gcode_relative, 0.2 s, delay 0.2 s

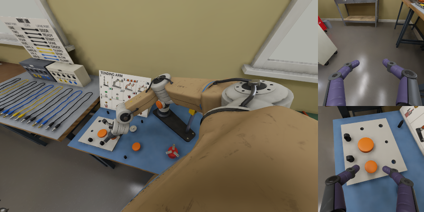R 504 -115 58, 57 11 -82, 19 -98 0, 55, tips 0 -36 146, 0 36 147. L 520 400 113, 65 56 -52, 64 -76 -2, 56, tips 0 36 146, 0 -36 146. Base. Head -49 47. Camera 72 -59 663, 45 -52 -73, -75 -66 0

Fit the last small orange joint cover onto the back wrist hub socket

T1 G91 G1 X3.2 Y1.1 Z-12.5 A0.0 B0.0 C0.0 S55.9
T2 G91 G1 X0.0 Y0.0 Z0.0 A0.0 B0.0 C0.0 S55.9
